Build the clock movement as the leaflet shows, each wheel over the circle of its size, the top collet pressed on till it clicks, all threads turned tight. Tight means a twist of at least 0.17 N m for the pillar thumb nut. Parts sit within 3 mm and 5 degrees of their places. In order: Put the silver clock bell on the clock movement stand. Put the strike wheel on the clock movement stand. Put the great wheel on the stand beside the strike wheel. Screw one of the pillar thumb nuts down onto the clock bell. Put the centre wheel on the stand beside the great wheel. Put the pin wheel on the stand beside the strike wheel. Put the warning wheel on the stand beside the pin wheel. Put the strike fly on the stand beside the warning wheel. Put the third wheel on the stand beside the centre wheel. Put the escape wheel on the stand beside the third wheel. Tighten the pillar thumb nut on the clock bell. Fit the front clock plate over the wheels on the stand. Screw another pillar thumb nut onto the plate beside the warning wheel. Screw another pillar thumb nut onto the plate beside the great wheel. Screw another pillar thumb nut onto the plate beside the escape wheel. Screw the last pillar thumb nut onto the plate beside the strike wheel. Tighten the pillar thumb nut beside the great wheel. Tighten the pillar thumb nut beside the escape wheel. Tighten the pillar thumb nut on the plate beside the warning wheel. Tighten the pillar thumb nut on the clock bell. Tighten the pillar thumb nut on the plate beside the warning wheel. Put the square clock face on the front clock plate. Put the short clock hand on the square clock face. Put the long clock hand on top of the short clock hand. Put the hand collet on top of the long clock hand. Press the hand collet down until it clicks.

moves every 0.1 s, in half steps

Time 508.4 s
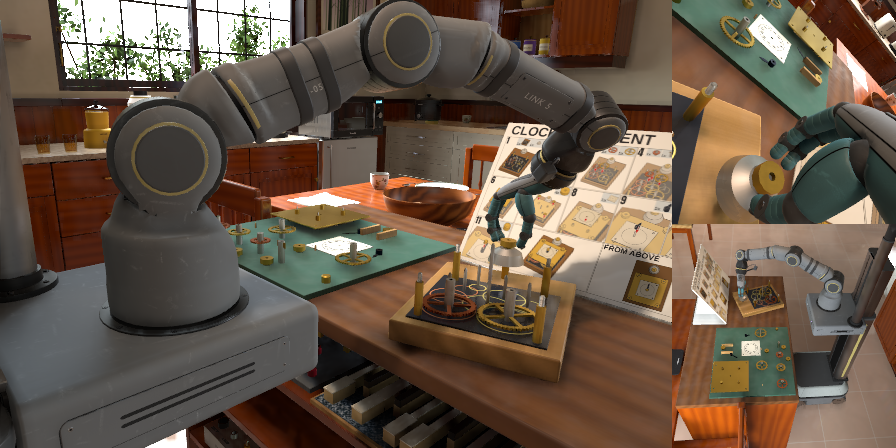C515 R570554438500600500450500587032t513517604i520562605m505562605e515486392

hold
hold
hold
R502500498500494500500
R500500498500484500500
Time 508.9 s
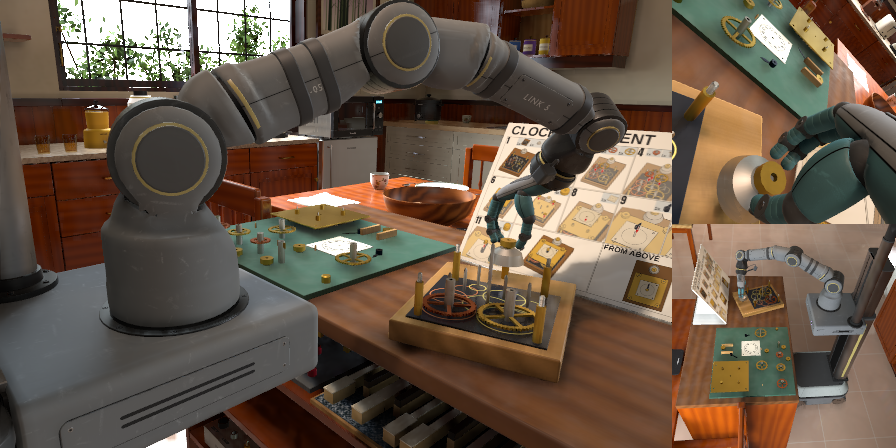C515 R570554438500600500449500586032t513517604i520562605m505562605e515487393

R500500498500476500500
R500500500500470500500
R502500500500470500500
R500500500500472500500
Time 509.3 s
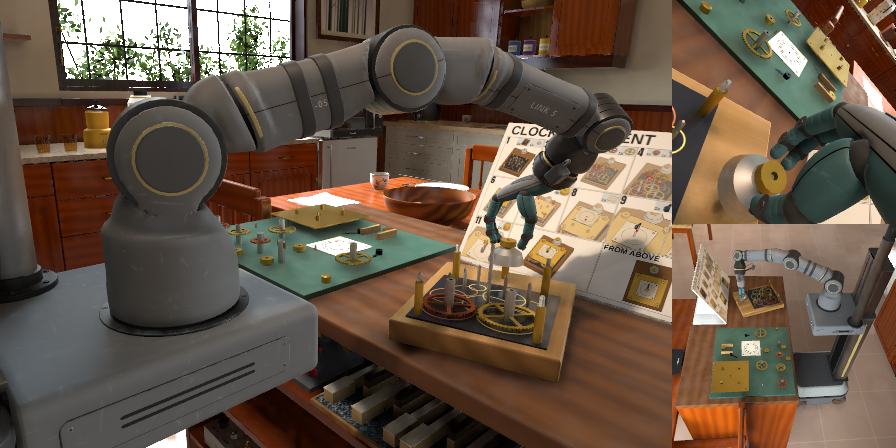C515 R570554438500600500436500577032t513517604i520562605m505562605e517492394

R500500500500480500500
hold
hold
hold
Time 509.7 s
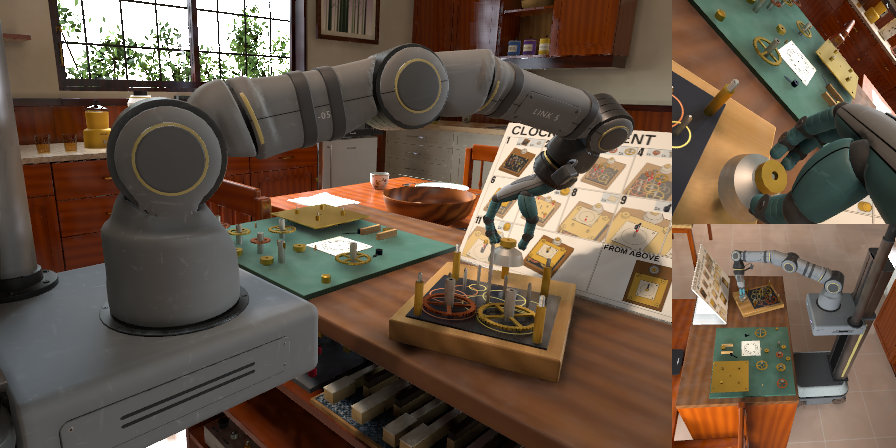C515 R570554438500600500431500573032t513517604i520562605m505562605e518497394

hold
Rt500503500i500497500m500498500
R500498500t500505500i500495500m500496500
Rm500496500
Rt500504500i500495500m500496500
Rt500503500i500495500m500496500
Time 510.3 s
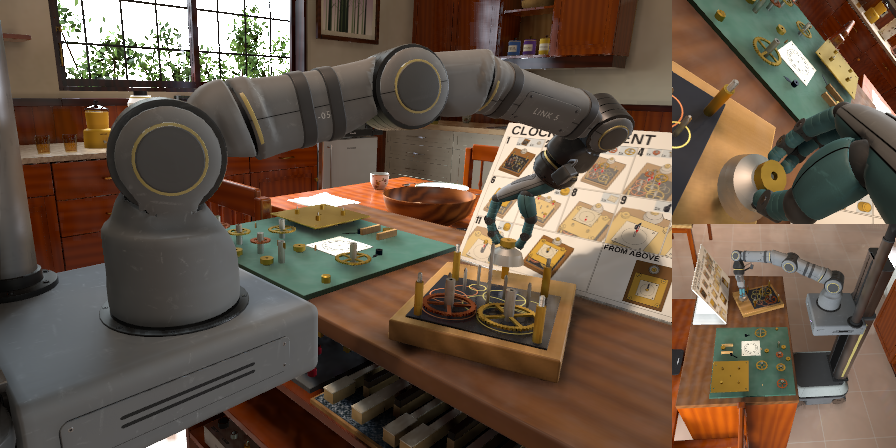C515 R570554438500600500431500573024t513521604i520557605m505558605e518497394

Rt500499500i500495500m500496500
Ri501500500m500496500
Ri500501500m500496500
Rm500495500
Rt500507499i499495499m500498499
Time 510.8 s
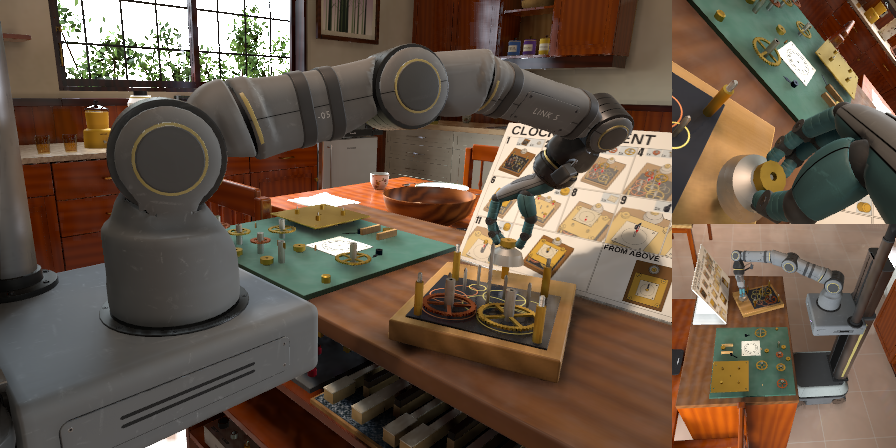C515 R570554438500600500431500573022t513520604i520556606m505553606e518497394

Rt501517496i499490497m499494497
Rt501516496
Rt502517495i499490497m500492496
Rt502520494i498489497m500491496
Rt502521492i498488496
Rt502522492i497487496m499489496
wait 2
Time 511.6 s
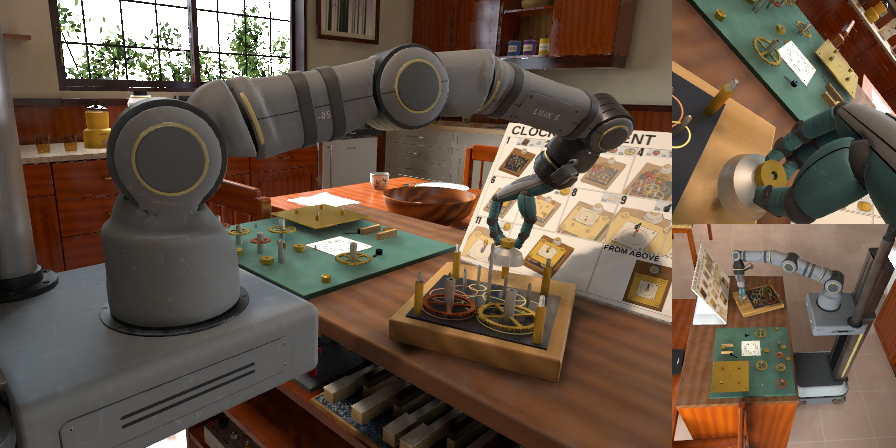C515 R570554438500600500431500573016t513524604i520553605m504551605e518497394

R500498500500506500500
R500498500500512500500
R500498500500518500500
R500498500500522500500
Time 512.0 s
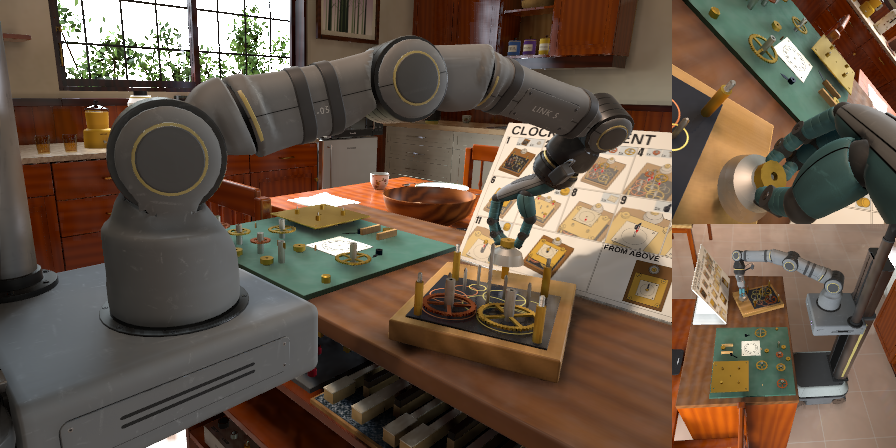C515 R570554438500600500435500576016t512524604i520553606m504551605e517494394

R500498500500524500500
R500498500500526500500t503525490i498485494m501489495
R500500500500526498500t504528488i498484494m500487494
R502500500500528498500t505531486i497482493m500486493
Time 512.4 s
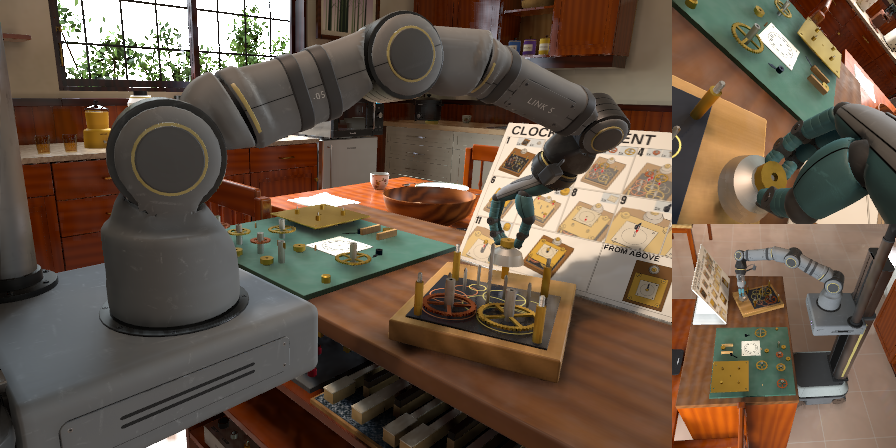C515 R570554438500600500445500584016t510524604i521552605m505551605e515488393

R500498500500528500500t505528488i497484494m500487494
R502498500500526500500t507529487m500487493
R502498500500524500500t508530486i496483493m499486493
R500498500500520500500t508524491i496487495m499489495
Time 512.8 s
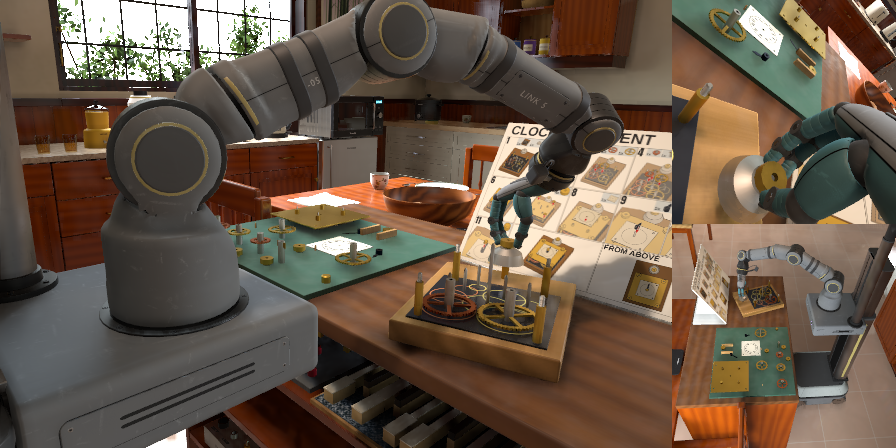C515 R570554438500600500458500591015t509525604i521552605m505551605e513483392

R500498500500514500500i496486495
Rt509527488i498484493m500488494
Rt510531486i498482493m499487493
hold
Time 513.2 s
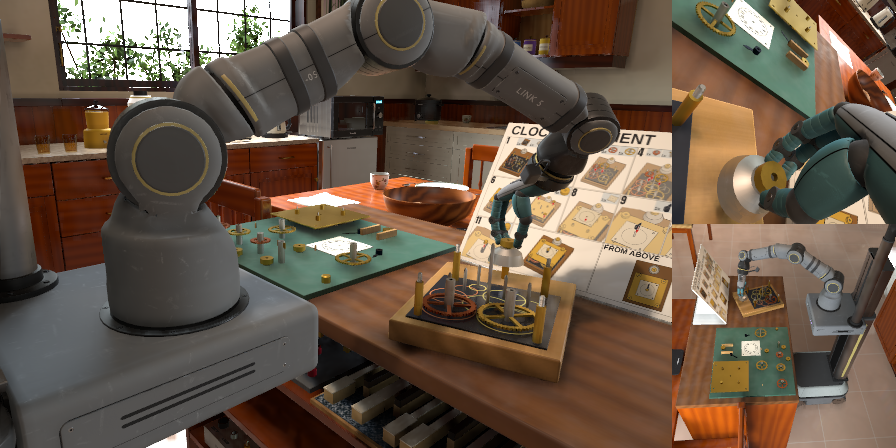C515 R570554438500600500463500593014t509525604i521552605m504551604e512482392

hold
Ri494482492m501488494
R500498500500504500500
R500498500500508500500
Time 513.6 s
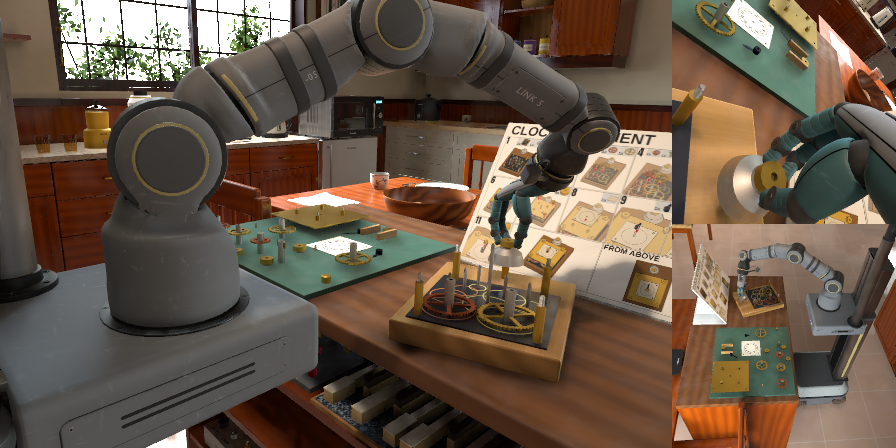C515 R570554438500600500464500593014t509524604i521552605m505550604e512481392

R500498498500514500500t511531485
R498498498500520500500
R498498498500524500500
R498498500500526500500
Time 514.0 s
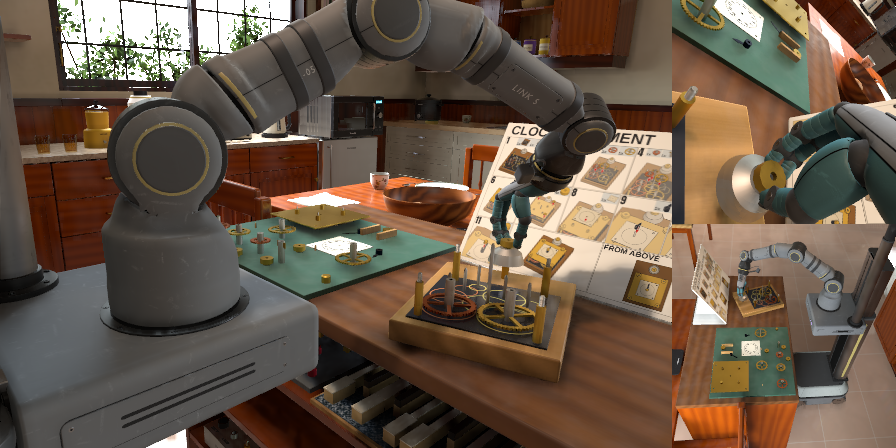C515 R570554438500600500472500596014t509525604i521552605m506551604e511479391

R498498500500528500500
R498498500500528500500t513531485
R498498500500528500500
R498498500500528500500
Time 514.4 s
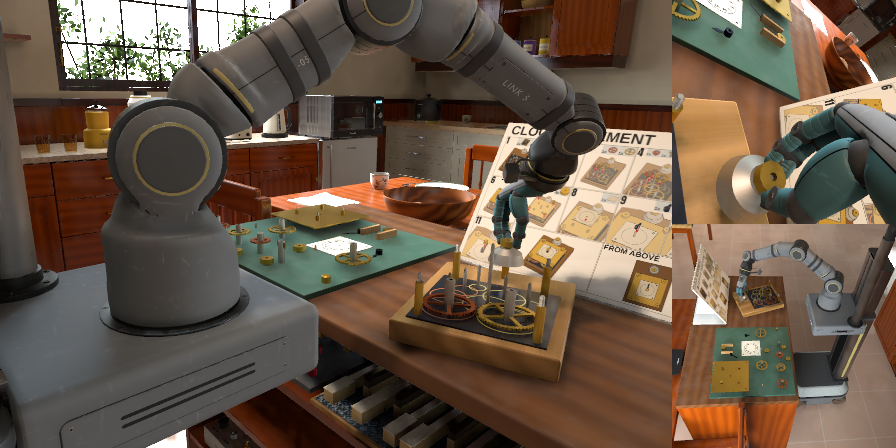C515 R570554438500600500484500599014t508525604i520551605m506551604e509475391

R498498500500526500500
R498498500500524500500t515531485
R498498500498518500500
hold
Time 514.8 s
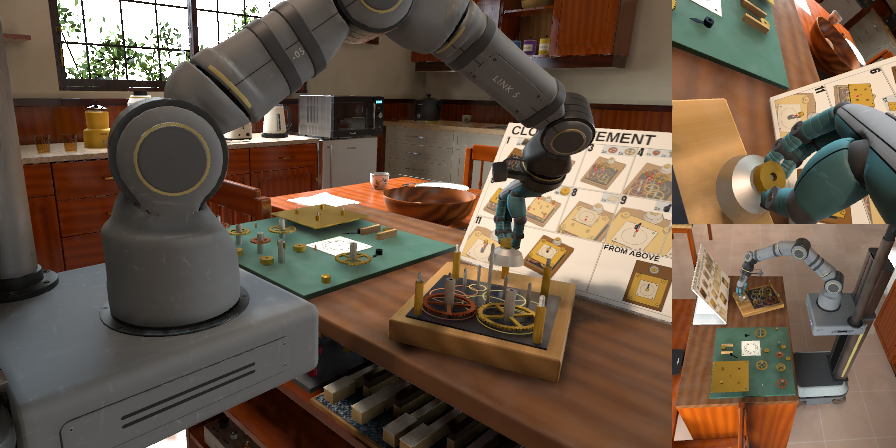C515 R571554438500600500499500600014t508525604i520551605m506551604e507473391

Rt516531485i496482492
hold
Rt517531484
hold
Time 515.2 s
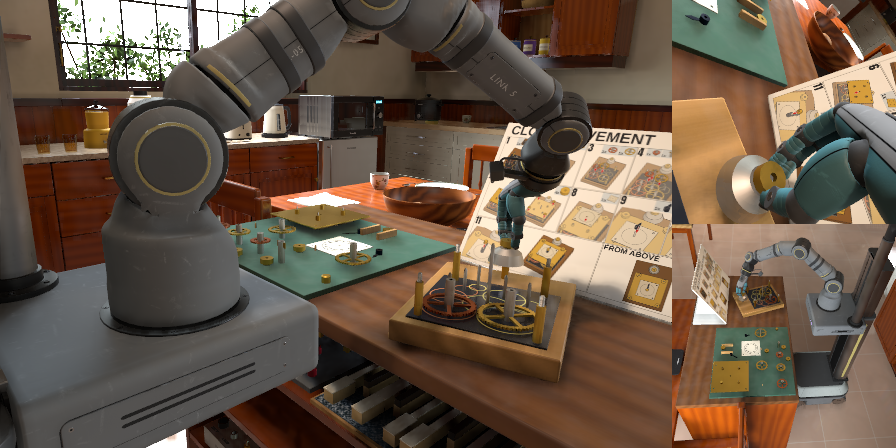C515 R570554438500600499500501600015t509524604i516553605m506551604e506472391

Ri501482493
R498498498500506500500
R498498500502508500500
R496498499502512500500i497480491
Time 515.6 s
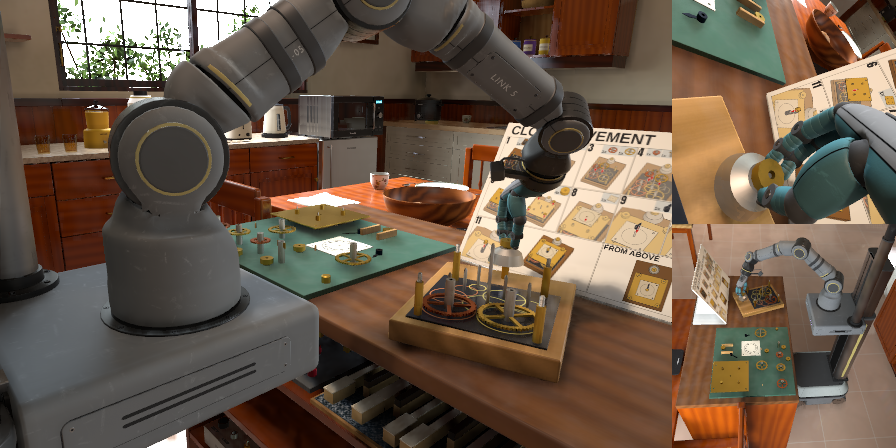C515 R571554438500600500502500600014t511525604i521553605m506550604e506472391

R494498499500514500500
R494498499500516500500
R496498499500514500500t515532484i499481492m498488495
hold
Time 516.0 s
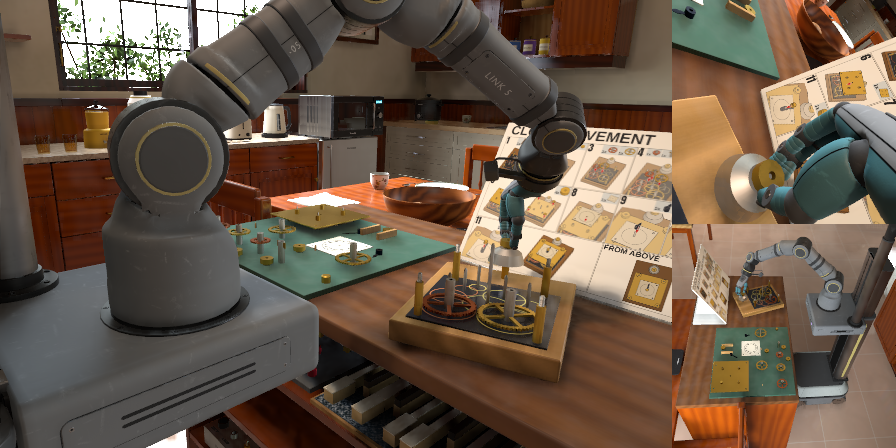C515 R571554438501600500509500600015t511524604i517553605m505550604e505471391

R496498499500506502500
Rm500490495
R494498501t514531484i499479491m501492496
hold
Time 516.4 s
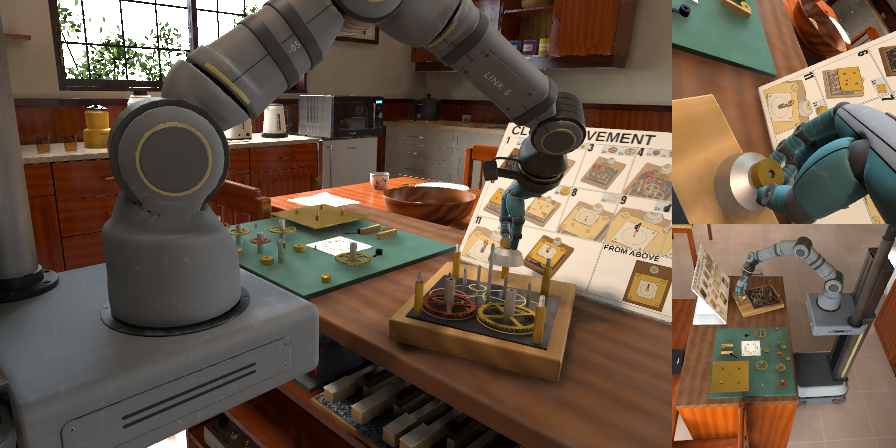C515 R571554437500600500511500599013t512525604i517554606m504548604e505471391

R494498501500502500500
Rt511529485i502480492m500496498
Rt509528486m500500501
hold
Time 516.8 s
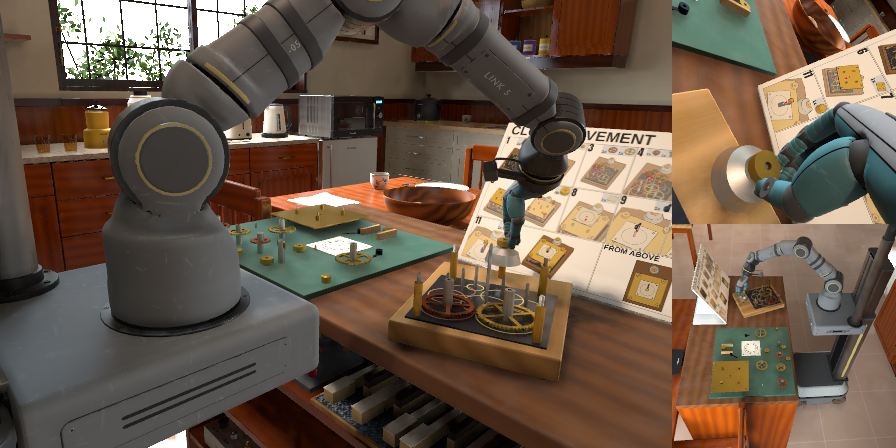C515 R571554437501600500511500599007t516528603i514554605m504543601e505470390

Rt506526487m500496497
hold
Rt505525488i503480492
hold
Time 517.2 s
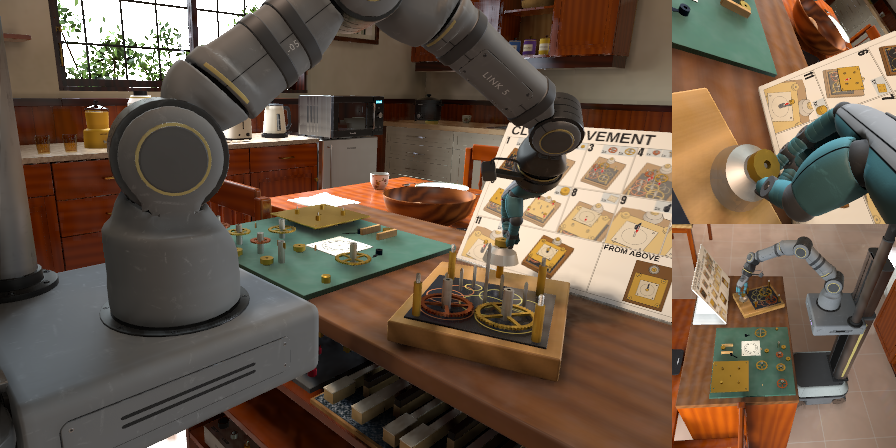C515 R571554437500600500511500599005t516529603i515554605m504540599e505470390

R498498500500500500500
Rt504527487i498476490m500497500
hold
hold
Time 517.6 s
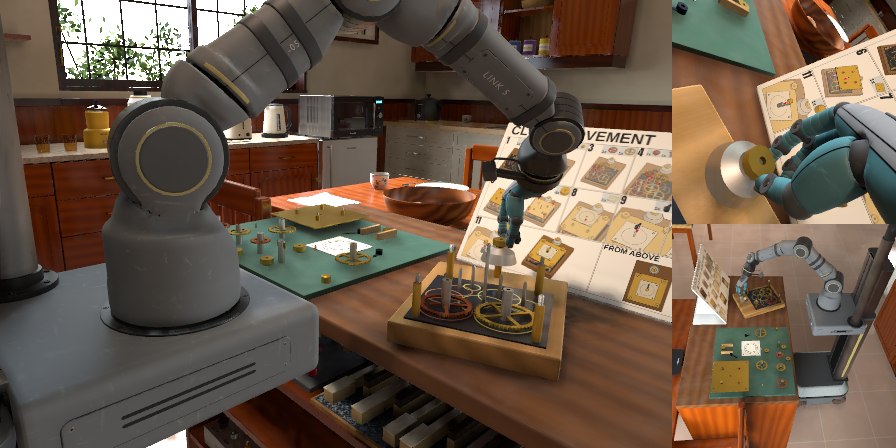C515 R572554437501600500512500599000t516534602i523554606m505537599e505470390

Rt501525487i493478492m500497499
Rt501513493i493481493m500496499
Rt500508496i494482493
Rt501509496i495479492
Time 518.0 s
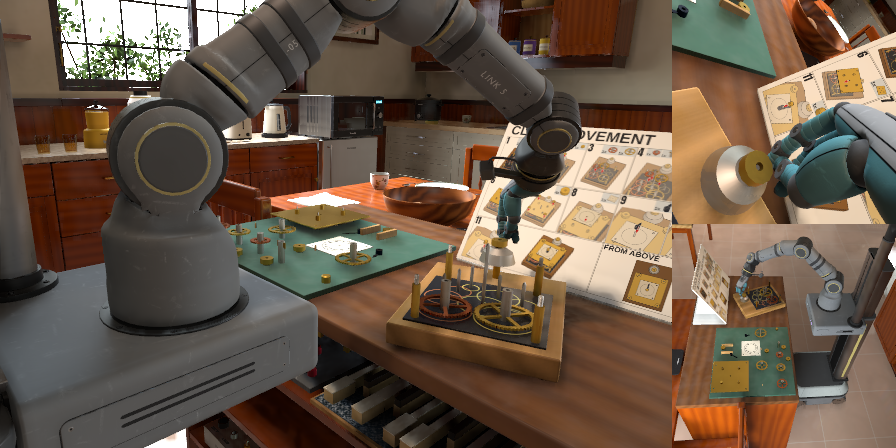C515 R571554438501600500512500599000t514549596i520550606m504535599e504470391

Rt503507496i497480492
Rt502496501i501488496m501507503
Rt500477507i500506500m500518506
Rt499467508i499516501m500525506
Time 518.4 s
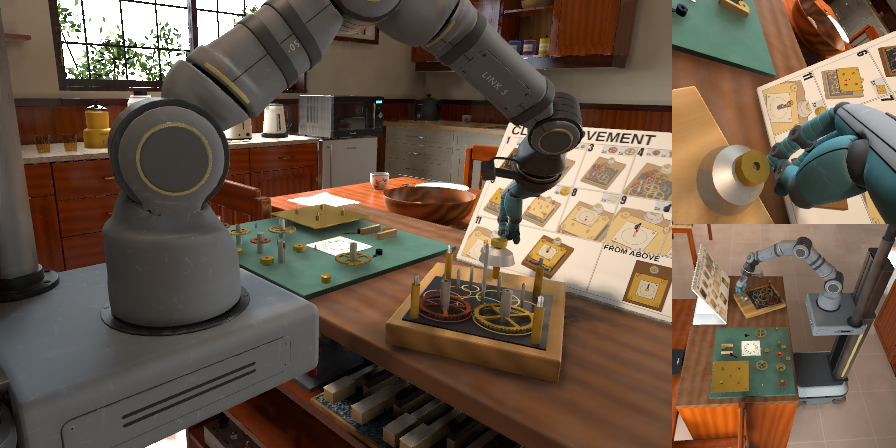C515 R571554438501600500512500599000t514547597i520548606m504538600e505470391

Rt499469507i501515500m501520505
Rt499473505i500511500m501515502
Rt500489502i499504499
Rt500497501i499501499
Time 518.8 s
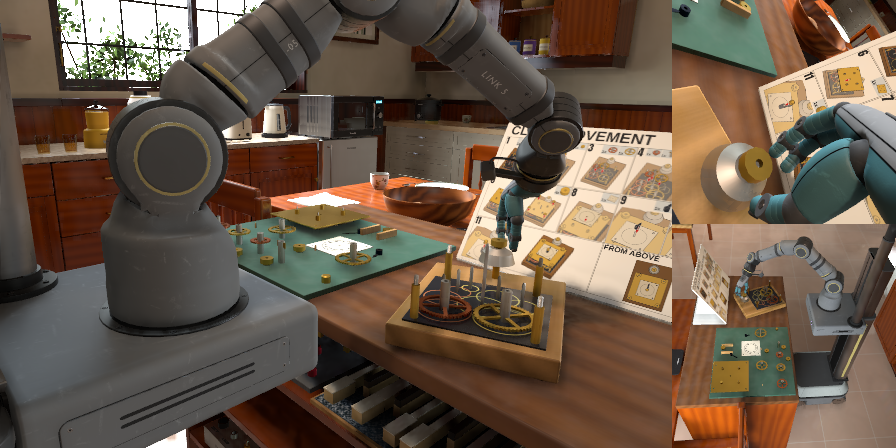C515 R571554437501600500512500599035t512514604i520563606m505561605e504470390

hold
Rt500502500
R500494500
R500476502
R491452505500502500500
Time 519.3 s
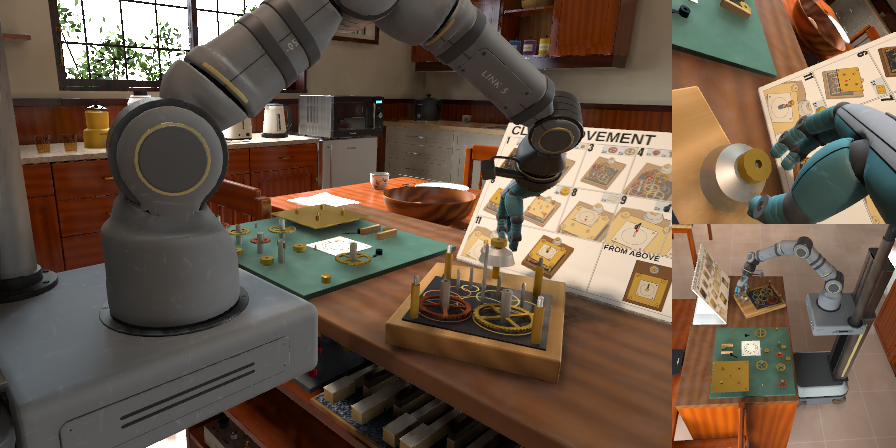C515 R571553437500600500511500599034t513516605i520563605m505562605e504470390

R472426514500506500500
R443418528500510500500
R407440545502518500500
R378472559502524500500
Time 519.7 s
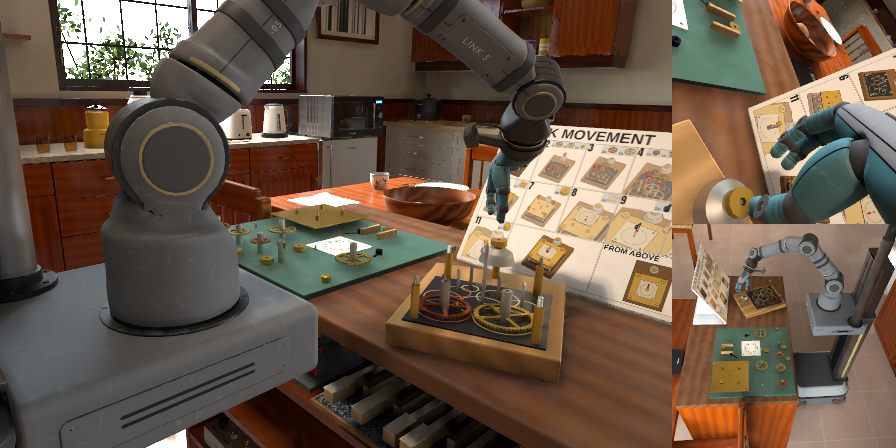C515 R564542441501600500516500599034t513516605i520563605m505562605e496462390

R359500567504528501500
R353514570502528500500
R350518571502528500500
R350520571502528500500
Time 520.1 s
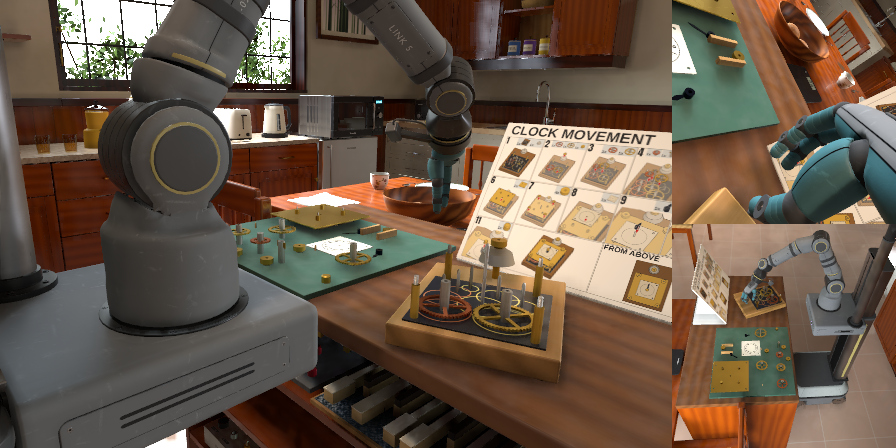C515 R541543452501600502531498595034t513516605i520563605m505562605e481454388

R350520571502528500500
R355526566502528498500
R372544560502524498500
R398564548502520498500
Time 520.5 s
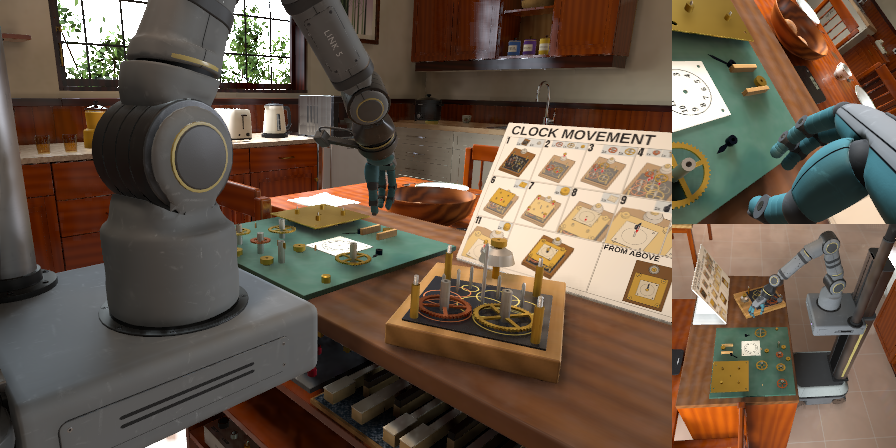C515 R518547463502600502545497589034t513516605i520563605m505562605e471451389

R437572529
R467566516
hold
R498518502
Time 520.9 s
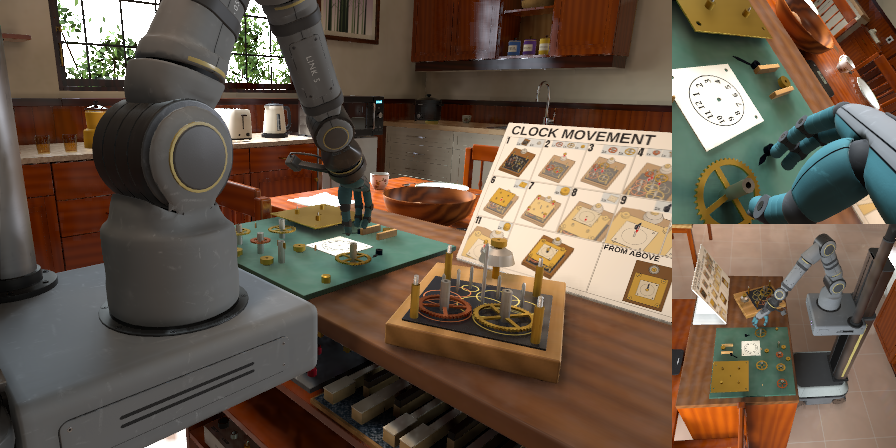C515 R510557467503600503550496586034t513516605i520563605m505562605e475454394

hold
hold
hold
hold
hold
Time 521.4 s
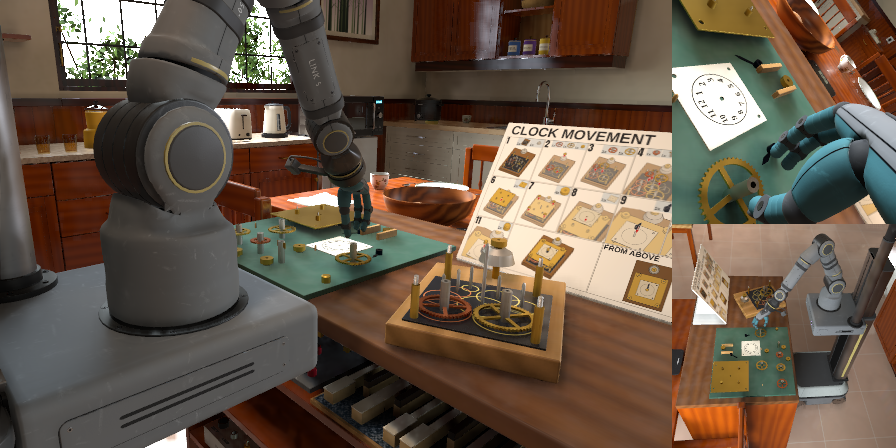C515 R510558467502600503550496587034t513516605i520563605m505562605e476454393

R502500500
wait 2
R502512498t500505500i500497500m500496500
R504524499t500506500i500495500m500495500
R504534499m500495500
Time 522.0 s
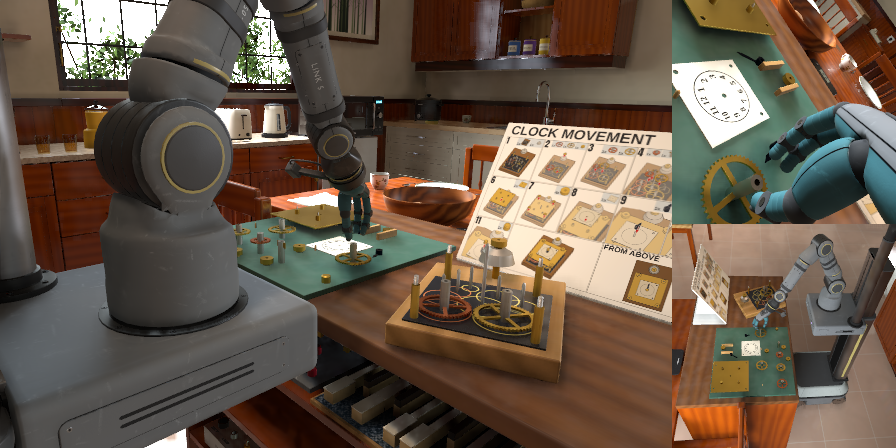C515 R510560467503600503550496587027t513520605i520560605m505559605e478455394

R504536501502500500500t500502500i500499500m500499500
R502534502t500506499i500498500m500497499
R502530502t500501500m500499500
R500520502t500503499m500498500
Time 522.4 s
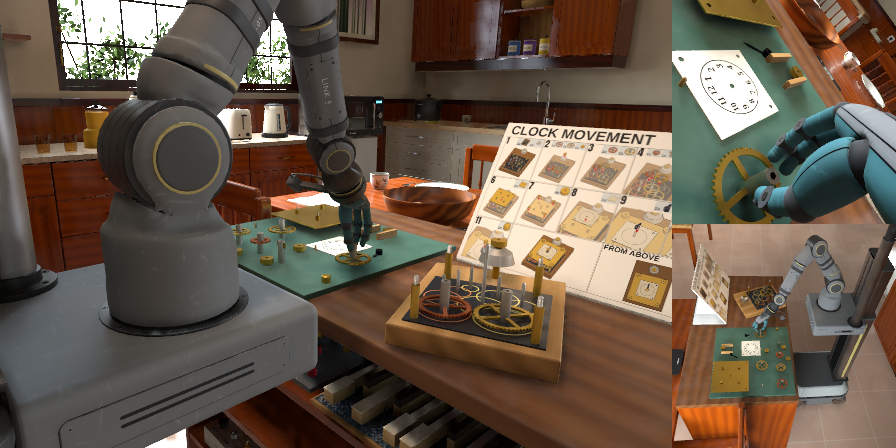C515 R510566467502600504550496587021t513524604i520557605m505556605e484458395

Rt500498500m500500501
hold
Rm500501500
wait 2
Rt500505500i500496500m500495500
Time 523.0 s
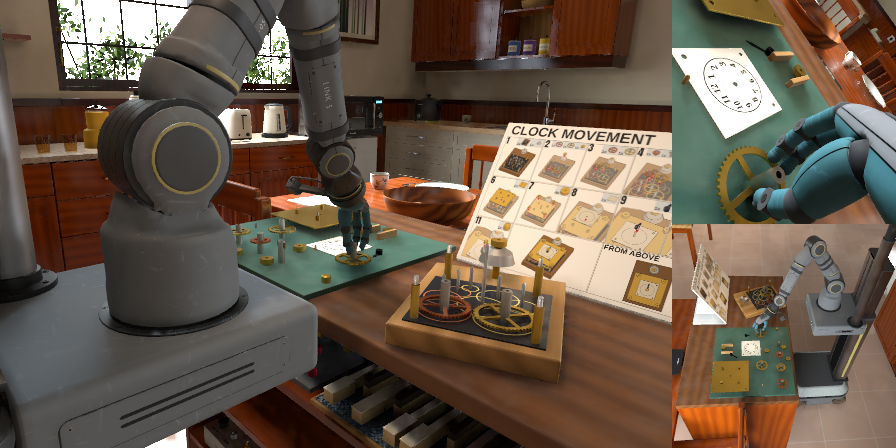C515 R510567467502600504550496587022t513522604i520557605m505557605e485458396

hold
Ri500495500m500495500
Rt500504500i500495500m500494500
Rt500504500i500495500m500495500
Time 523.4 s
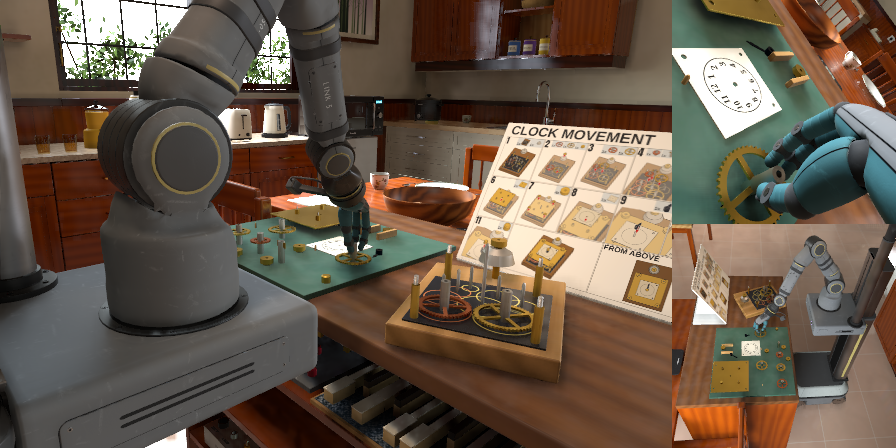C515 R510566467502600504550496587011t513527604i520551605m505550606e485458396

Rt500504500i500495500m500495500
Rt500499500i500495500m500494500
Rt500499500i500499500m500494500
Rt500504499i500498499m500499499
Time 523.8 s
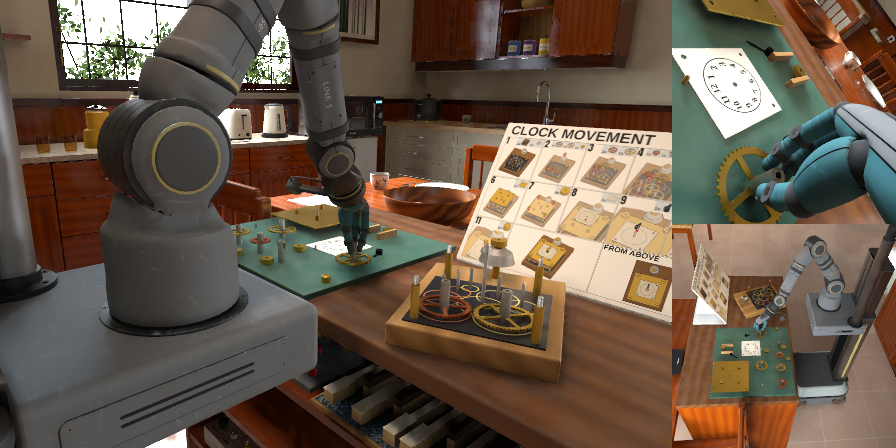C515 R510566467502600504550495587007t513526605i520548606m505545606e485458396

Rt501510498i499498499m500499498
Rm500500499
Rt500507498m500499499
Ri499496499m500498499
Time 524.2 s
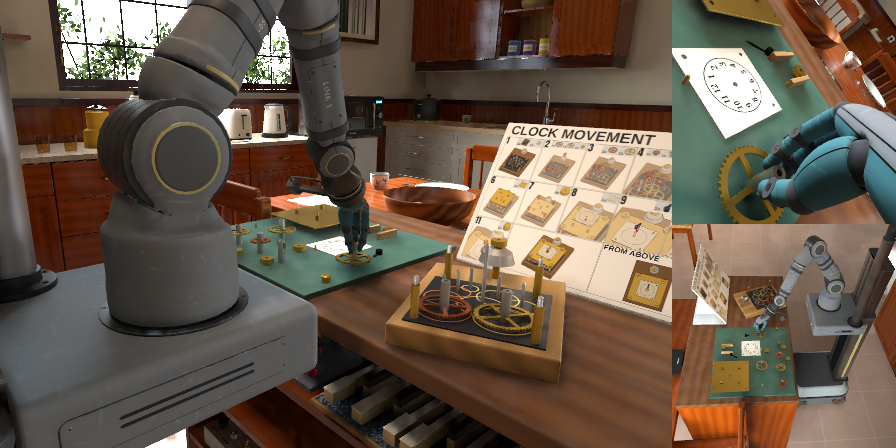C515 R510566467502600504550496587006t513530605i520548606m505547606e485458396

hold
hold
R502482500
R504462499m500497498
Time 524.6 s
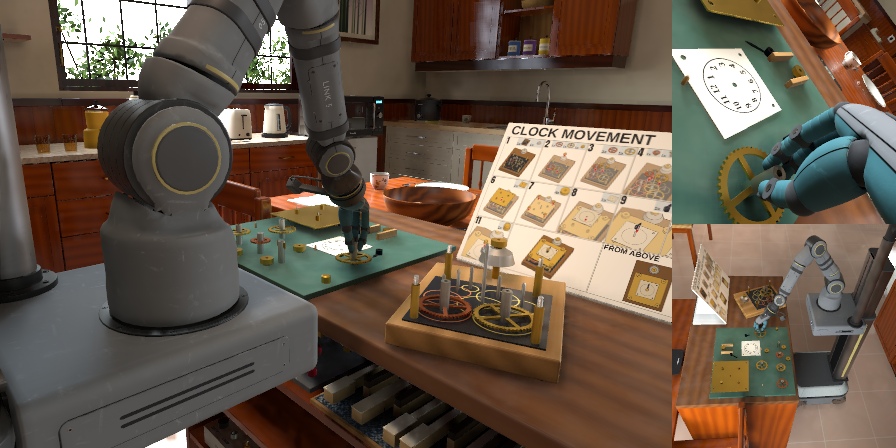C515 R510566467502600504550496587006t512529604i520548606m505546605e485458396

R509444495500502500500t501507498
R511438492500504500500
R516434490
R522432489500506500500t501508498i499495498
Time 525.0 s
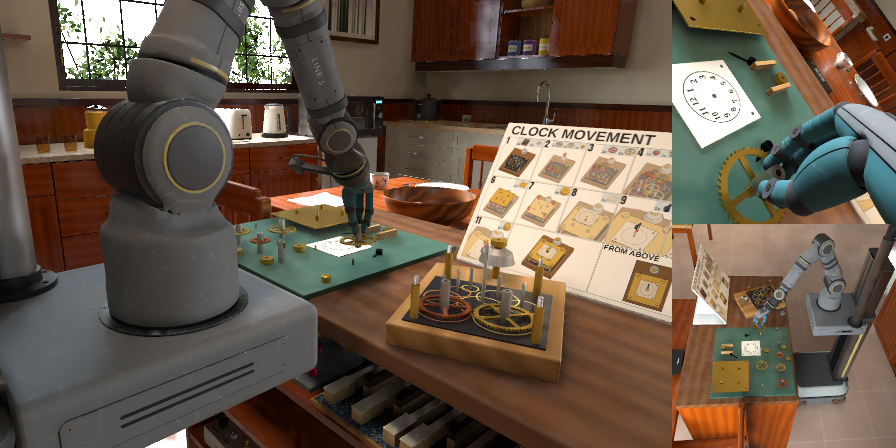C515 R512556466503600503551496586005t513529605i520548606m505546605e477454393

R548428475500512500500
R579428455500522500500
R609434433502530500500
R625444417500536500500e486492486
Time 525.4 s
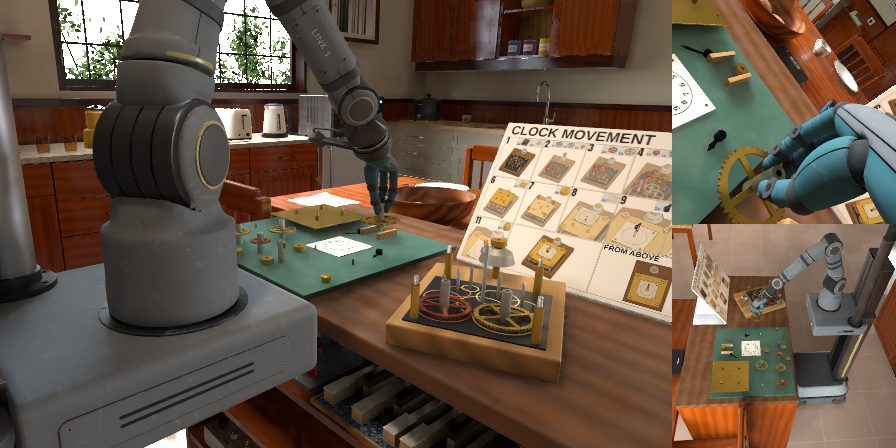C515 R524545459503600504561495579005t513529605i520548605m505546605e468451390

R627452403500540500500e494494483
R621454392500540500500e498494484
R606456380500540500500e498492469
R594456368500538500500
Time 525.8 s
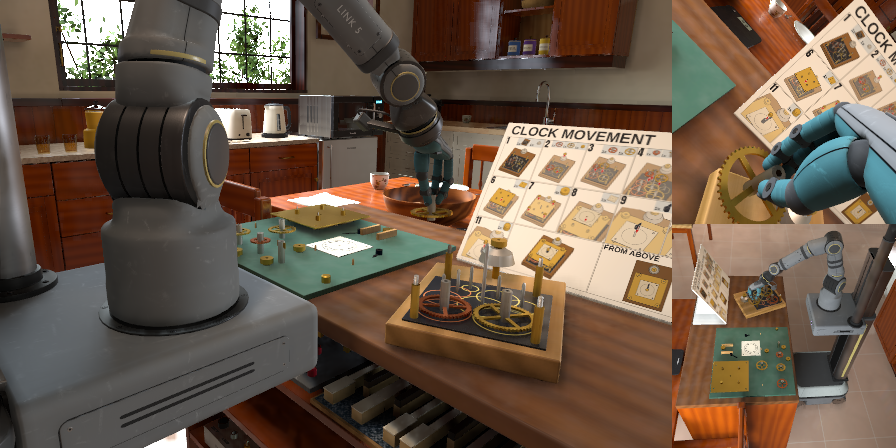C515 R542538443503600504576496565005t513529605i520548605m505546605e467450387

R575458359498538500500
R564460354498538500500
R551468354498536500500
R544478363498532500500
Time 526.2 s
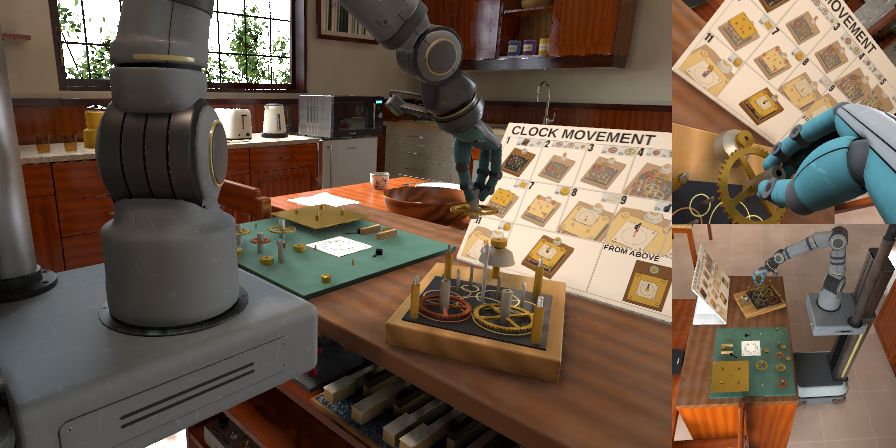C515 R552532420504600503588496548005t513529605i520548605m505546605e467448376

R531504395500524500500
R519526436
R510530471
R507520491498504500500
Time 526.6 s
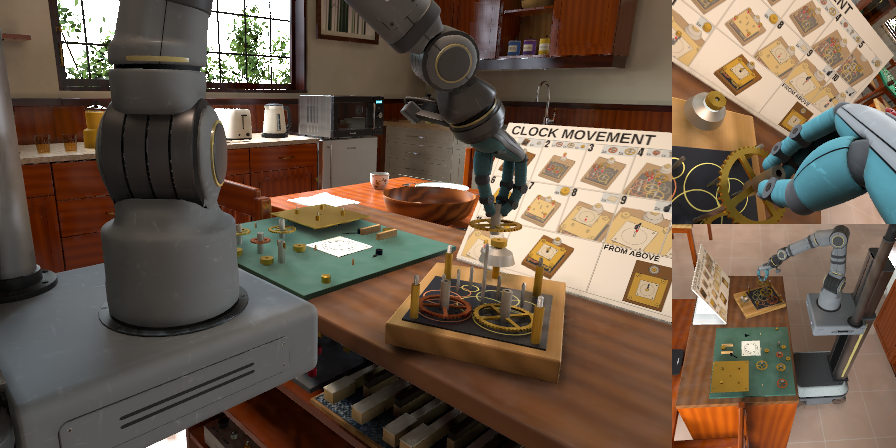C515 R555535409504600503591496541005t513529605i520548605m505546605e467448373

hold
hold
hold
hold
R494500497502500500500
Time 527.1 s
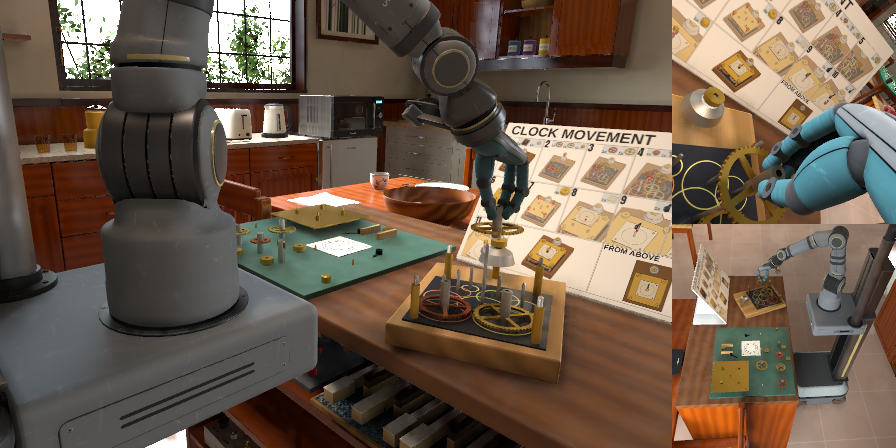C515 R555535409504600502592496540005t513529605i520548605m505546605e467448376

R489500494504500503500
R485504492506500503500
R487506492506500503500
R493506495
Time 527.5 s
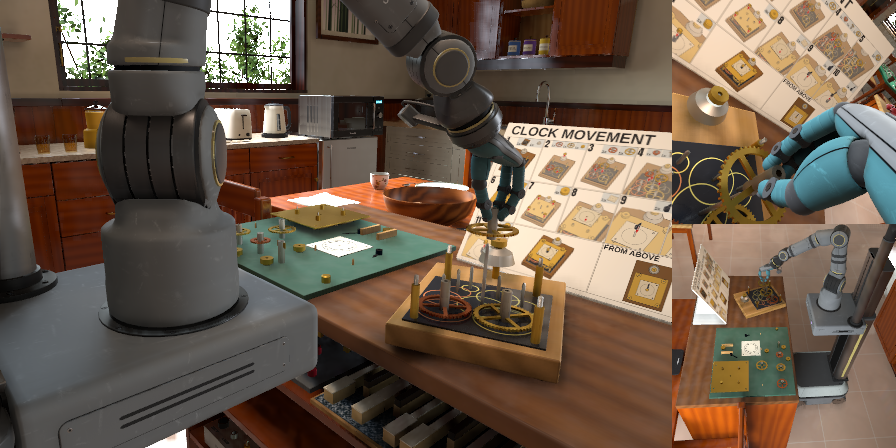C515 R553536408503600504592496540005t513529605i520548605m505546605e467448370

hold
R498502500502500502500t500509497m500498499
hold
hold
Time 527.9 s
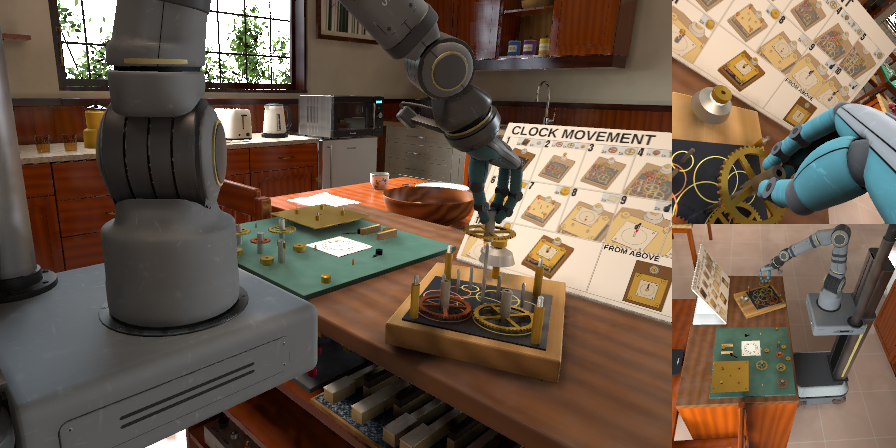C515 R552536408502600505592496540005t512530604i520548605m505547605e467448369

hold
R502502500
R500508500e499500522
R500512500
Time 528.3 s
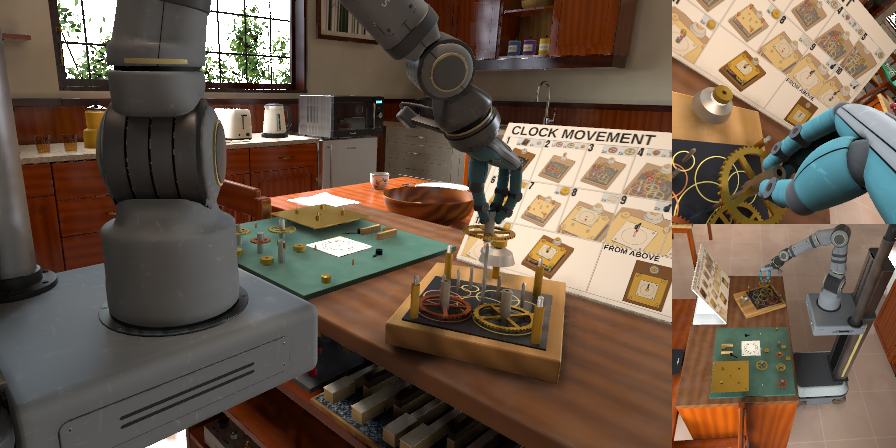C515 R552536408501600506592496540005t512530604i520548605m505547605e467448370

R502514500
R504514501e498502540
R504514501e501504536
R504514501e502504531
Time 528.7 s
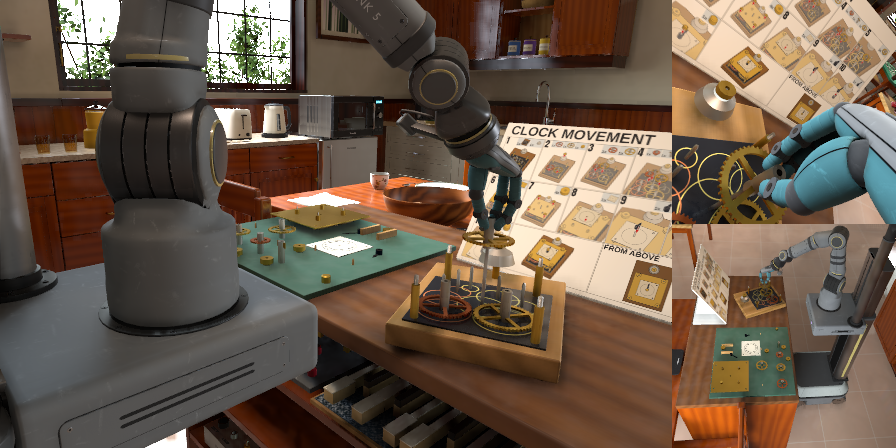C515 R552539408501600505592497540005t512530604i520548605m505547605e467448376

R502514500e505504523
hold
hold
R502502500
